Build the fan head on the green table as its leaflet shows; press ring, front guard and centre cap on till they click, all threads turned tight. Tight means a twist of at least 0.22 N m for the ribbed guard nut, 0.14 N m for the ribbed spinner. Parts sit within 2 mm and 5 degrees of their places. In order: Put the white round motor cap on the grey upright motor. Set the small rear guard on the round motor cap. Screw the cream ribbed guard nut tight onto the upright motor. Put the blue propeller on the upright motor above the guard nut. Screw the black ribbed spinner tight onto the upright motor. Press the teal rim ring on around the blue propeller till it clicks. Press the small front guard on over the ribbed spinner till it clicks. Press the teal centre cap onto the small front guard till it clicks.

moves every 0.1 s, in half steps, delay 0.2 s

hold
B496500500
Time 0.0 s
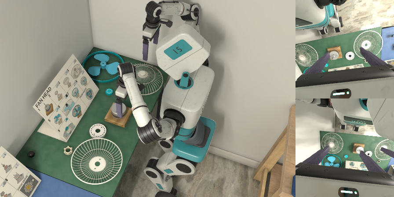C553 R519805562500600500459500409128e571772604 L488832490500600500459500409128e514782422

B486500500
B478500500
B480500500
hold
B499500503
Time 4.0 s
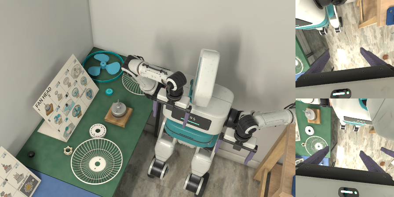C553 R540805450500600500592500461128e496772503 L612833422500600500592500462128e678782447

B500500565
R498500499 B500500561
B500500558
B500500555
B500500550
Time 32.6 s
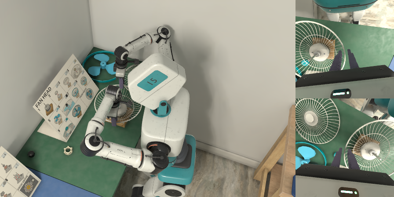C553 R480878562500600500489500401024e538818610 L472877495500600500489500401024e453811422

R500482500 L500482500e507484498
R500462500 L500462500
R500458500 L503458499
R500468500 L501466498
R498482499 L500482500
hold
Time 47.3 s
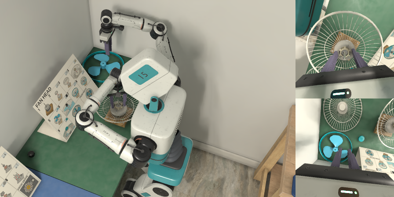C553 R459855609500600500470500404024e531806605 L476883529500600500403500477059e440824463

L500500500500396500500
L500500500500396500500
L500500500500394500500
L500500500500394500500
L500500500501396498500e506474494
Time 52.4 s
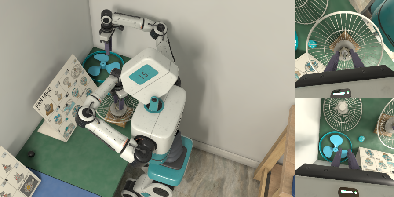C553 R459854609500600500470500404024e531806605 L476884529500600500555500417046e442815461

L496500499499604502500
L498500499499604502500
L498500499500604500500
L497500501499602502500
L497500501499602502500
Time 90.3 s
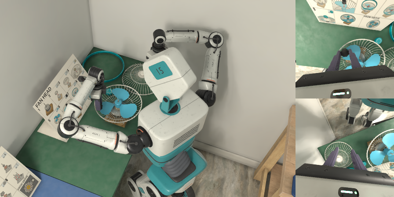C553 R530855571500600500422500437052e605795575 L450866514499600500510500600034e425812448

L580486544501464498500
L559502533503474499500
L533518520502486501500
L514516509501494498500
hold
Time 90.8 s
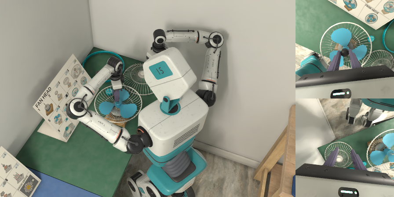C553 R530855571500600500422500437052e605795575 L474863528500600500474500596034e434803465

hold
hold
hold
L500502500
L498504499
L498508499499500502500
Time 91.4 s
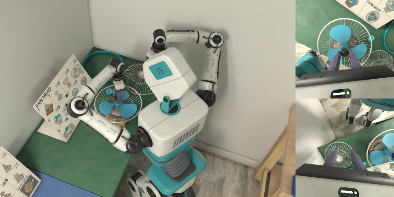C553 R530855571500600500422500437052e605795575 L476865529501600500471500596034e434803466

L500510500
L500512500
L500510500
L500510500
L500510500
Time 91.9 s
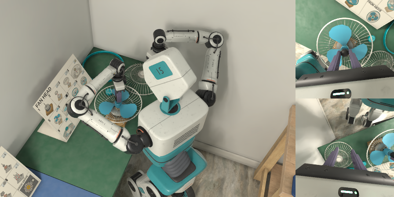C553 R530855571500600500422500437052e605795575 L476867529500600500471500596034e434804467

L500510500
L500510500
hold
L500504500
L500500500
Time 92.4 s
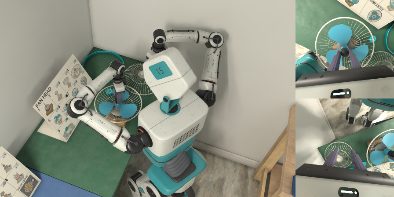C553 R530855571500600500422500437052e605795575 L476870529500600500471500596034e433805467

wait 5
L500500500500526500500
L500500500500554500500
L500500500500576500500
L500500500500592500500
L500500500500598500500
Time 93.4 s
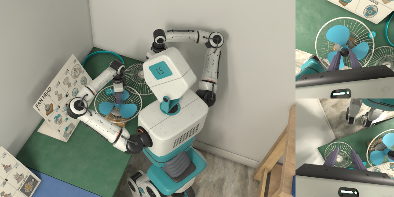C553 R530855571500600500422500437052e605795575 L476870529500600500491500600034e433806468

L500500500500598500500
L500500500500600500500
L500500500500600500500e494516504
L500500500500600500500
L500500500500600500500
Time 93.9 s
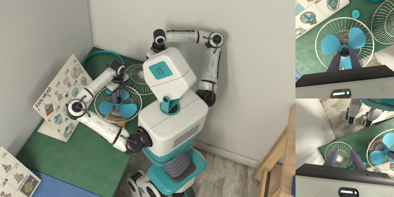C553 R530855571500600500422500437052e605795575 L476870529500600500567500574034e431813470

L498500499498600499500
L498500499500600500500
L498500499500600500500
L498500499498600499500e500500500
L498500499500600500500e503488497
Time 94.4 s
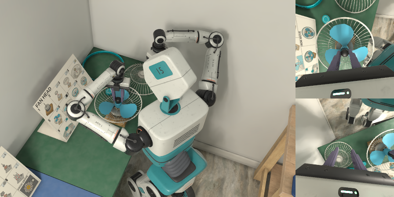C553 R530855571500600500422500437052e605795575 L476870529500600501598500478034e429818472

L498500499500600500500
L498500499500600500500e499510504
L498500499500600500500e503494499
L498500499500600500500
L498500499499598502500e501504504
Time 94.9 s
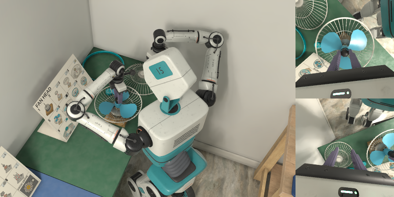C553 R530855571500600500422500437052e605795575 L476870529500600500537500407034e429820472

L498500499499600502500e503490499
L498500499500600500500
L498500499499600502500e499502502
L498500499499600502500e503490499
L497500501500600500500
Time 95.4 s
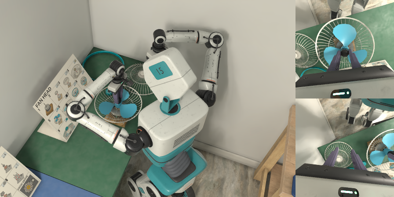C553 R530855571500600500422500437052e605795575 L476870529501600500446500416034e429819472

L497500501499600502500e501500503
L497500501499600502500e501488496
L497500501500596500500
L497500501500574500500
L497500501500550500500
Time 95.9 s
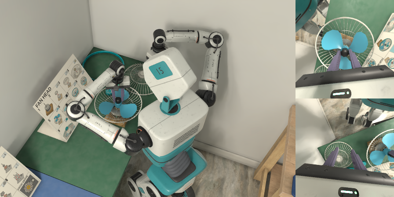C553 R530855571500600500422500437052e605795575 L476870529500600500400500497034e429818472

L499500502500526500500
hold
hold
L500500500500500500511
hold
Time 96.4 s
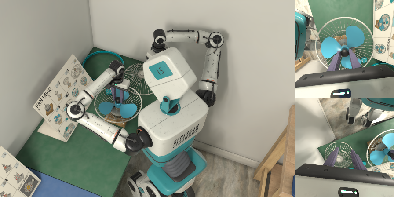C553 R530855571500600500422500437052e605795575 L476870529500600500407500538034e429821473

hold
hold
L500500500500492500500e501490496
L499500502500456500500
L500500500500416500500
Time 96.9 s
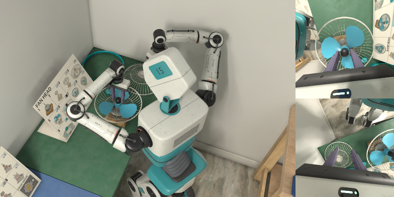C553 R530855571500600500422500437052e605795575 L476870529500600500408500538045e429821473

L500500500500400500500
L500500500500398500500e504478493
L500500500500398500500
L500500500500398500500
L500500500500398500500e505478491
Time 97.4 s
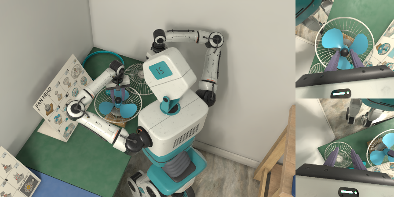C553 R530855571500600500422500437052e605795575 L476870529500600500406500467045e430816471

L500500500500398500500
L502500501500398500500
L500500500500398500500e507478492
L500500500500400500500
L500500500500400500500
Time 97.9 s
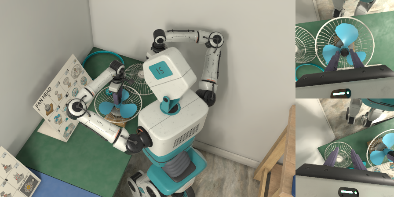C553 R530855571500600500422500437052e605795575 L476870529500600500475500403045e431810469

L500500500502398501500e510476491
L500500500500398500500
L500498500500398500500
L500500500500398500500e512472489
L500500500502398501500
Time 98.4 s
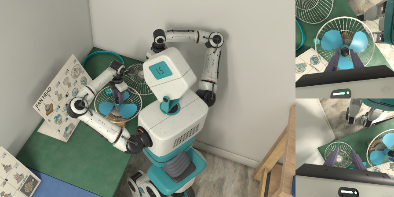C553 R530855571500600500422500437052e605795575 L476870529500600500566500425045e434804467

L501500498502398501500
L500500500500398500500
L502500501500398500500e520470492
L500500500500398500500
L500498500500398500500
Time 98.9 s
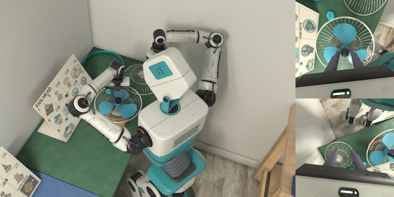C553 R530855571500600500422500437052e605795575 L476870529500600500600500504045e437797465

L500498500500398500500
L500500500500398500500e526468492
L500500500500400500500
L500500500500400500500
L500500500500398500500
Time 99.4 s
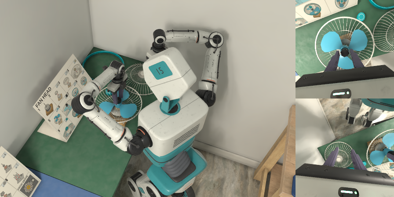C553 R530855571500600500422500437052e605795575 L476870529500600500543500590045e443789462

L500500500500404500500
L500500500499442502500
L500500500499482502500
L500500500500498500500
L500500500500500500460
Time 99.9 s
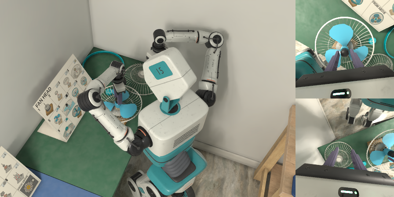C553 R530855571500600500422500437052e605795575 L476870529500600500464500593045e450782461

L500500500500500500460
L500500500500500500460
hold
hold
L500500500500502500490
L500500500500508500490
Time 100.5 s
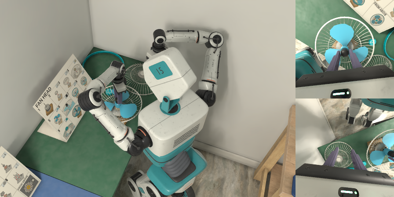C553 R530855571500600500422500437052e605795575 L476870529500600500460500592034e450782461

L500500500500546500490e487510500
L500500500500588500500
L500500500500604500500
L500500500500606500500
L500500500500608500500e473530505
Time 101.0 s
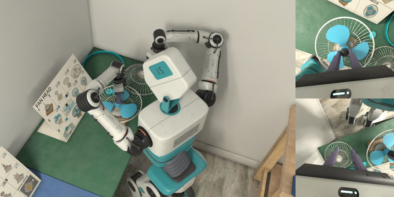C553 R530855571500600500422500437052e605795575 L476870529500600500495500600034e447785462

L500500500500608500500
L500500500500608500500
L500500500500608500500e478528507
L500500500498608499500
L498500499498608499500
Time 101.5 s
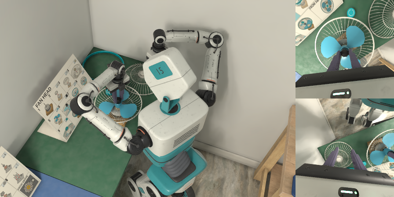C553 R530855571500600500422500437052e605795575 L476870529500600500583500556034e439794463

L498500499500608500500e485526506
L498500499500608500500
L498500499500608500500
L498500499500608500500
L498500499500608500500e492520510
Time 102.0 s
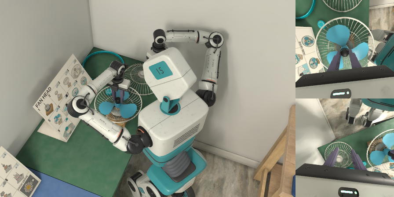C553 R530855571500600500422500437052e605795575 L476870529500600500594500466034e435802466

L498500499500608500500
L498500499499608502500
L498500499499608502500
L498500499500608500500e496520507
L498500499500608500500
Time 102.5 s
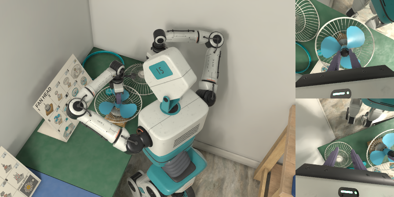C553 R530855571500600500422500437052e605795575 L476870529500600500508500400034e432809468

L498500499499608502500
L498500499499608502500e497518509
L498500499500608500500
L497500501500608500500
L497500501499608502500e497516508
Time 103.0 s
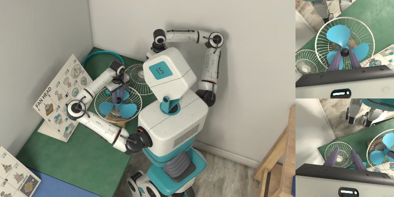C553 R530855571500600500422500437052e605795575 L476870529500600500418500443034e430815470

L497500501500602500500
L498500499500578500500
L498500499502552501500
L500500500500526500500
hold
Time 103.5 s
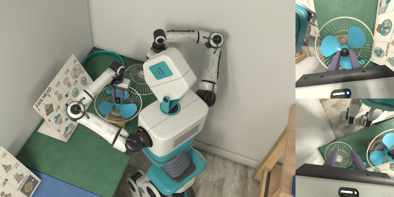C553 R530855571500600500422500437052e605795574 L476870529500600500405500532034e429820472

hold
L498500499500500500511
hold
hold
hold
hold
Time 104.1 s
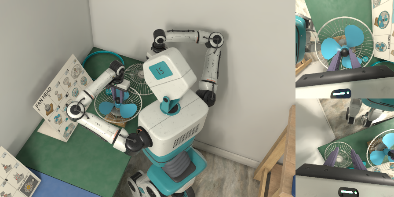C553 R530855571500600500422500437052e605795575 L476870529500600500410500543034e429821473

hold
L502500501500492500500
L502500501500456500500
L500500500500418500500e504478495
L500500500500402500500
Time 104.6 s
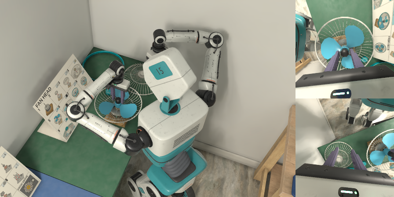C553 R530855571500600500422500437052e605795575 L476870529500600500407500536045e429821473

L500500500500398500500
L500500500500398500500
L500498500500398500500e505476491
L500500500500398500500
L500500500500398500500
